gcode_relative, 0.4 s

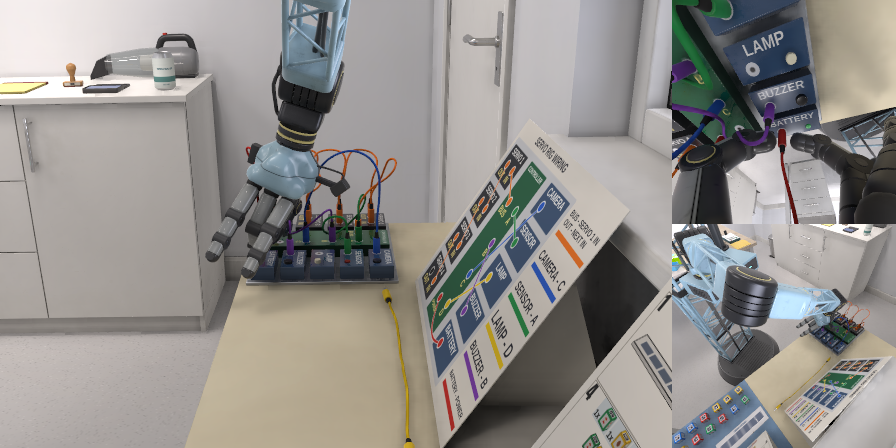R 580 208 49, -26 17 -95, -64 -77 4, 16, tips 0 -21 158, 30 125 156, 0 18 160, -30 125 157. Base. Camera 339 -862 463, 30 89 -33, 95 -33 -2

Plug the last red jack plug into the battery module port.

G91 G1 X5.4 Y-29.3 Z69.0 A-1.5 B-1.7 C0.5 S13.1
M100 (thumb) 0.0 2.8 -0.2
